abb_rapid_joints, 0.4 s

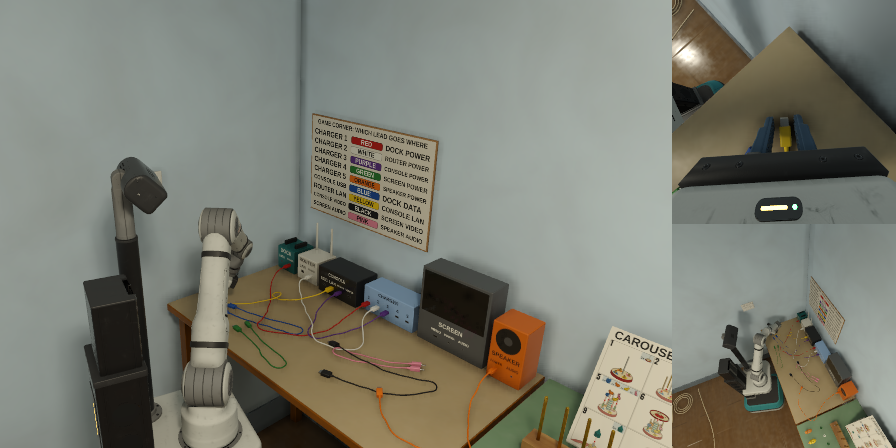R joints -61 27 101 30 59 -114, 229 503 17, -40 18 -90, 39 92 1, 28. Torso joints 282. Base. Camera -265 -1194 970, 46 81 -36, 87 -49 3
MoveAbsJ [-60.9,26.6,100.7,30.4,59.1,-113.6], vmax, fine, tool0;
g_MoveTo 27.7;
Set_torso [281.9];
Set_base [0.0,0.0,0.0];

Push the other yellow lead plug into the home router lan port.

MoveAbsJ [-58.6,27.5,99.7,29.6,60.8,-116.8], vmax, fine, tool0;
